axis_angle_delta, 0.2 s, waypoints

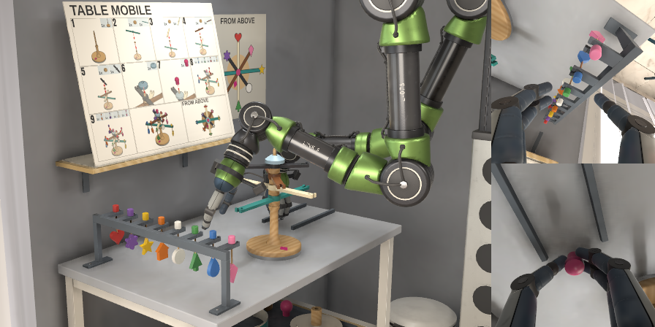R 606 -126 799, 0 0 -100, -97 26 0, 12, tips 0 -16 145, 12 12 146, -12 14 147. L 431 365 952, 46 -3 -89, -32 93 -20, 63, tips 0 41 145, 12 -39 146, -12 -39 147. Base. Camera -534 1478 1405, 60 -77 -22, -79 -62 0

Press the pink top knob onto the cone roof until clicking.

right position: -2.0 1.0 6.0; rotation: -0.37 -0.32 -0.87 0.5; gripper: 0.0; thumb: 0.0 0.8 -0.3; index: 0.0 -0.3 -0.1; middle: 0.0 -0.7 -0.3
left position: -0.1 0.1 0.1; rotation: -0.18 0.30 -0.94 0.6; gripper: 6.3; thumb: 0.0 0.0 0.0; index: 0.0 -0.1 0.0; middle: 0.0 0.0 0.0
base: 0.1 -0.1 0.0
